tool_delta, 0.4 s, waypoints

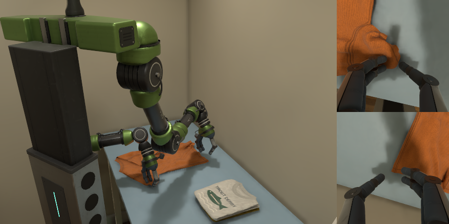R 174 812 1356, 0 100 0, -75 0 66, 35, tips 0 -26 145, 12 26 146, -12 26 146. L -110 869 1174, 0 100 0, 59 0 -81, 26, tips 0 22 145, 12 -21 146, -12 -21 146. Base. Camera 1693, -1 39 92, 100 3 0

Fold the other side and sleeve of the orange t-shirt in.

R501501500500500500501t500499500i500500501m500500501 L500499506500500500501t500498500i500502500m500502500 B500500500
